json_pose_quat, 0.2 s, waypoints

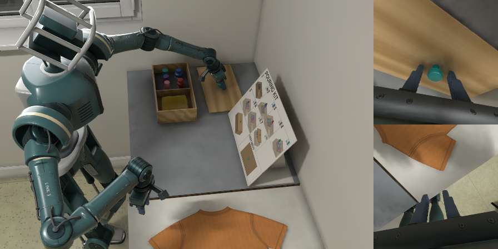R 362 -247 168, 0 1 -100, -13 -99 -1, 30. L 539 600 28, 29 22 -93, -60 80 1, 52. Base. Camera 629 -1031 1421, -11 69 -72, 99 17 1
{"right": {"position": [0.362, -0.247, 0.168], "rotation": [0.004, -0.998, 0.064, 0.002], "gripper": 0.030}, "left": {"position": [0.539, 0.600, 0.028], "rotation": [0.175, -0.308, 0.933, 0.061], "gripper": 0.052}, "base": [0.000, 0.000, 0.000]}

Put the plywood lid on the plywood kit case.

{"left": {"gripper": 0.012}}
